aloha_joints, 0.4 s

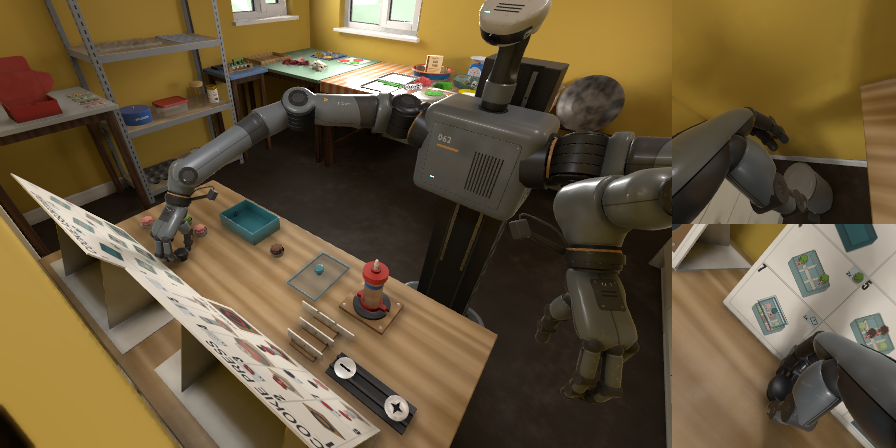R joints 78 69 -103 50 140 -39 -38, 680 -515 24, -2 1 -100, 96 27 -2, 30, tips 17 23 123, 26 70 125, 6 69 124, -13 40 65. L joints 125 102 -113 122 -109 78 -96, 500 316 222, 9 1 -100, -75 -65 -7, 69, tips 17 -4 124, 27 -89 125, 6 -89 125, -13 -40 67. Torso joints 573. Base. Camera 893 229 647, -60 -51 -62, -66 75 2
[2.177, 1.787, -1.978, 2.132, -1.896, 1.369, -1.667, 0.72, 0.017, -0.004, 0.124, 0.027, -0.089, 0.125, 0.006, -0.089, 0.125, -0.013, -0.040, 0.067, 1.361, 1.198, -1.789, 0.876, 2.445, -0.685, -0.659, 0.31, 0.017, 0.023, 0.123, 0.026, 0.070, 0.125, 0.006, 0.069, 0.124, -0.013, 0.040, 0.065, 0.573, 0.000, 0.000, 0.000]

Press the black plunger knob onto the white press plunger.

[2.177, 1.788, -1.978, 2.132, -1.896, 1.370, -1.668, 0.72, 0.017, -0.003, 0.124, 0.028, -0.090, 0.125, 0.006, -0.090, 0.125, -0.013, -0.040, 0.066, 1.424, 1.247, -1.803, 0.931, 2.405, -0.715, -0.608, 0.15, 0.019, 0.049, 0.116, 0.025, 0.055, 0.121, 0.006, 0.057, 0.120, -0.013, 0.040, 0.061, 0.573, 0.000, 0.000, 0.000]
